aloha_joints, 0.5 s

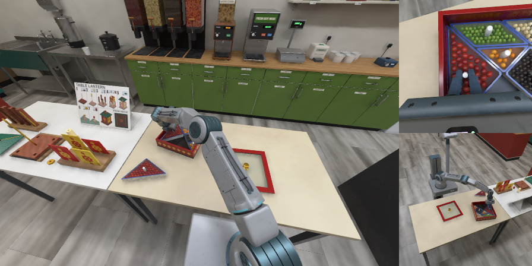R joints -31 67 30 55 -60 58 84, 655 456 908, 45 -8 -89, -20 -98 -1, 13. Torso joints 551. Base. Camera 4 164 1565, 70 12 -71, 17 -99 0
[-0.543, 1.161, 0.521, 0.952, -1.053, 1.010, 1.463, 0.11, 0.551, 0.000, 0.000, 0.000]

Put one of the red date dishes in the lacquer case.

[-0.545, 1.165, 0.518, 0.947, -1.051, 1.014, 1.469, 0.25, 0.551, 0.000, 0.000, 0.000]
